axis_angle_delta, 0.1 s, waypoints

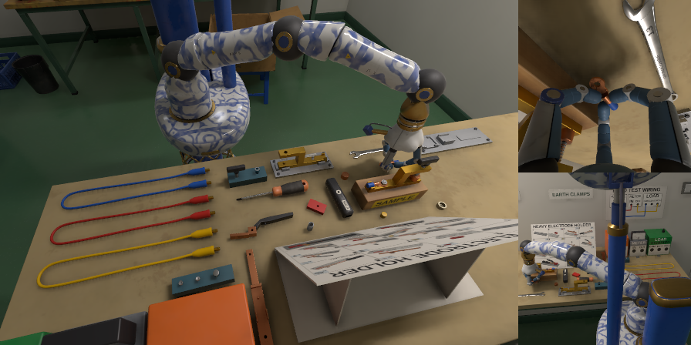R 442 557 29, 10 9 -99, -44 90 4, 11, tips 0 -14 132, 14 8 131, -10 4 131. Base. Camera 812 68 583, -61 14 -78, 22 98 1

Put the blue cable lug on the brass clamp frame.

position: 0.0 0.0 0.1; gripper: 0.0; thumb: 0.0 0.4 -0.2; index: -0.6 -0.5 -0.3; middle: 0.4 0.2 -0.1
base: 0.0 0.0 0.1
